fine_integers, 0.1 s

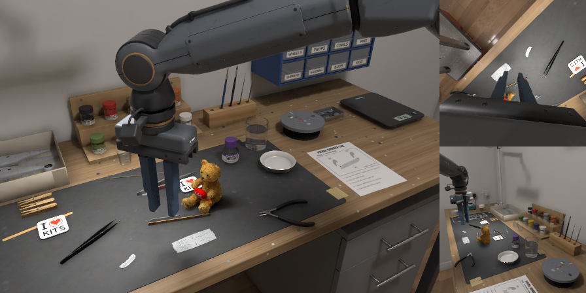R 518 509 97, 0 -1 -100, 77 64 -1, 28. Camera -9 682 544, 75 -41 -51, -48 -88 0
51772,50917,9685,13392,28363,-159,2803

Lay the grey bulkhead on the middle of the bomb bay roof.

51499,55404,6966,14617,27751,-28,2804
